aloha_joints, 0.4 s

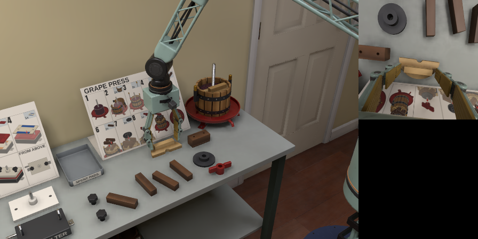R joints -44 57 94 0 29 46, 636 576 808, 0 0 -100, 4 100 0, 110. Torso joints 187. Base. Camera -413 1122 1680, 72 -43 -55, -52 -85 -2
[-0.761, 0.990, 1.641, -0.004, 0.511, 0.801, 0.62, 0.187, 0.000, 0.000, 0.000]

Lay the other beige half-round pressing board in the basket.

[-0.759, 0.988, 1.647, 0.008, 0.501, 0.788, 0.45, 0.187, 0.000, 0.000, 0.000]
